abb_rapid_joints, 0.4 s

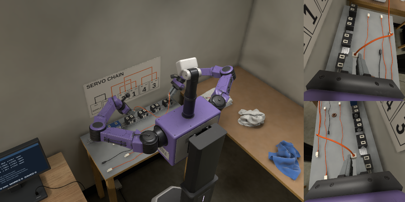R joints 110 64 50 92 124 67 -105, 519 -271 157, 3 64 -76, 100 -4 1, 16. L joints 89 43 77 92 108 59 -76, 532 65 156, -2 -64 -77, -100 4 0, 16. Torso joints 790. Base. Camera -698 775 1550, 60 -43 -67, -58 -81 0
T_ROB_R: MoveAbsJ [109.8,64.5,50.0,91.6,124.0,67.2,-104.8], vmax, fine, tool0;
T_ROB_R: g_MoveTo 15.8;
T_ROB_L: MoveAbsJ [89.1,43.3,76.9,92.0,107.9,58.9,-75.5], vmax, fine, tool0;
T_ROB_L: g_MoveTo 15.8;
Set_torso [790.3];
Set_base [0.0,0.0,0.0];

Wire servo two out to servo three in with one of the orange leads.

T_ROB_R: MoveAbsJ [104.2,58.5,52.5,82.2,129.0,69.1,-110.4], vmax, fine, tool0;
T_ROB_R: g_MoveTo 0.0;
T_ROB_L: MoveAbsJ [87.1,38.3,77.7,82.8,109.7,61.3,-80.8], vmax, fine, tool0;
T_ROB_L: g_MoveTo 0.0;
